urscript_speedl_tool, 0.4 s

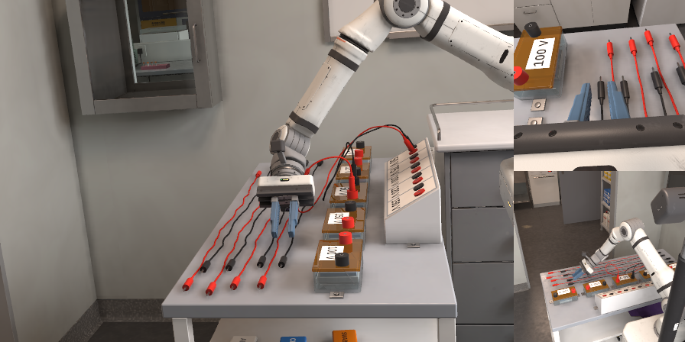R 12 455 1311, -14 57 -81, -99 0 17, 22. Camera 516, -2 25 97, 100 9 0

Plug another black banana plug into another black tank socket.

speedl(in_tool([-0.005, 0.000, 0.013, -0.01, 0.00, 0.02]), a=5)
rq_move(205)
